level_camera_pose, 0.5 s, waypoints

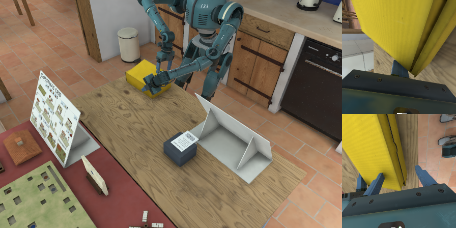R -42 914 1349, -15 98 -16, 69 22 69, 85. L -158 963 1217, -58 71 40, 50 70 -51, 0. Base. Camera 1816, 0 69 72, 100 0 0
R489728587485598484569522569085 L461741554442571540550570449000 B500500500

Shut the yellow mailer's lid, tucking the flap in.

R490735588486598484569521569085
